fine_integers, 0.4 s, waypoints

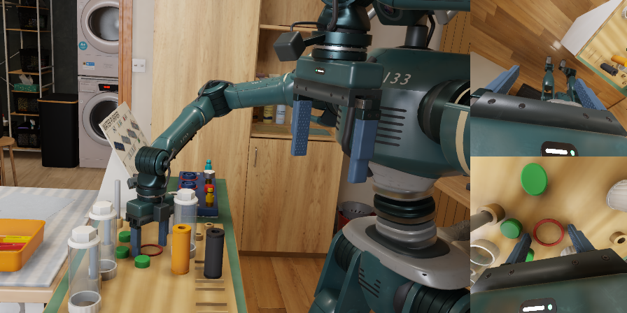R 431 -321 20, 0 0 -100, -88 -48 0, 74. L 362 207 374, 0 0 -100, 0 -100 0, 110. Base. Camera 713 658 515, -43 -87 -25, -90 43 7
43087,-32089,2007,26966,-16036,27,7352,36197,20690,37439,31410,26,16,11000,0,0,0

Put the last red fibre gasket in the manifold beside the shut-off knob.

43086,-32073,2009,27002,-16044,-39,5152,36203,20686,37433,31411,25,13,11000,3,4,2
